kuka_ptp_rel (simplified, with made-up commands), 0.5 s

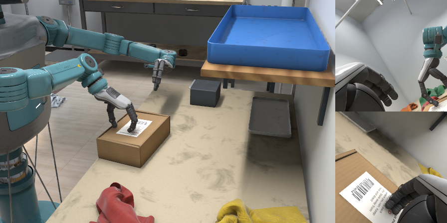R joints 103 22 -97 109 51 -83 97, 536 -36 88, 3 7 -100, 100 -9 2, 43, tips 15 18 125, 22 76 125, 4 77 126. L joints 71 50 -64 69 -14 64 92, 575 189 153, 6 -82 -57, -22 55 -81, 31, tips 15 -24 124, 21 -70 125, 4 -70 126. Torso joints 230. Base. Camera 974 -960 621, -27 86 -43, 96 29 -1

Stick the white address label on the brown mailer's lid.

R: PTP_REL {A1 -0.76, A2 -2.94, A3 -0.68, A4 -8.54, A5 0.14, A6 4.11, A7 -3.88}
R: GRIP(42.7)
L: PTP_REL {A1 0.04, A2 -0.21, A3 -0.06, A4 -0.35, A5 -0.03, A6 0.13, A7 0.00}
L: GRIP(31.6)
